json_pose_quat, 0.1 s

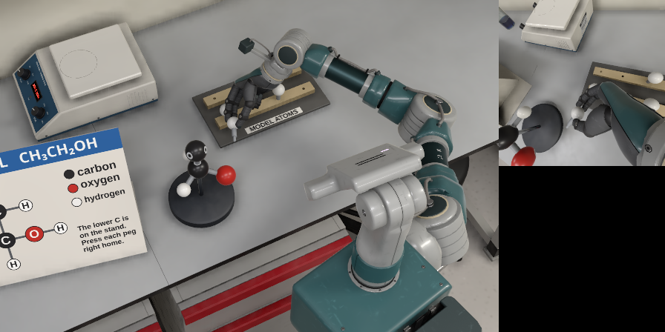R 614 -147 107, -33 68 -66, 86 -8 -51, 23, tips 15 28 125, 24 67 125, 6 65 125, -10 42 57, -22 42 51. Camera -275 477 1528, 45 -33 -83, -61 -79 -1
{"arm": {"position": [0.614, -0.147, 0.107], "rotation": [0.407, -0.730, -0.543, -0.079], "gripper": 0.023, "thumb": [0.015, 0.028, 0.125], "index": [0.024, 0.067, 0.125], "middle": [0.006, 0.065, 0.125], "ring": [-0.010, 0.042, 0.057], "little": [-0.022, 0.042, 0.051]}}

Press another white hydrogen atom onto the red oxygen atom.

{"arm": {"position": [0.592, -0.135, 0.092], "rotation": [0.493, -0.740, -0.455, -0.042], "gripper": 0.007, "thumb": [0.016, 0.036, 0.123], "index": [0.023, 0.063, 0.125], "middle": [0.006, 0.062, 0.124], "ring": [-0.011, 0.042, 0.056], "little": [-0.021, 0.041, 0.051]}}
